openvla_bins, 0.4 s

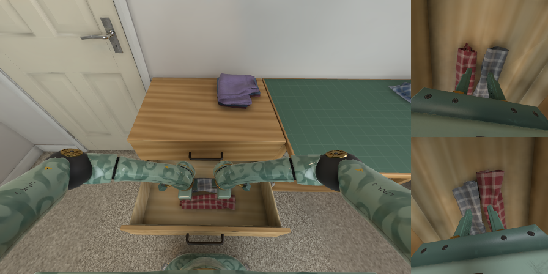R 70 235 686, 0 52 85, -1 85 -52, 35. L -76 238 685, 1 53 85, 1 -85 53, 35. Base. Head 0 52. Camera 1281, 0 -62 -78

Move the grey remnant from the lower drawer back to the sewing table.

124 128 151 133 128 128 81 121 126 154 134 128 128 80 128 128 128 128 128
